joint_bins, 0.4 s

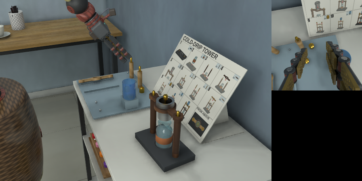R joints -20 6 36 109 -92 23 -54, 607 99 216, 57 -21 -79, -33 -94 1, 42. Torso joints 247. Base. Camera 83 -908 664, 44 76 -48, 86 -51 -2

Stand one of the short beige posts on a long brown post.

103 151 133 100 121 131 135 80 128 128 128 128
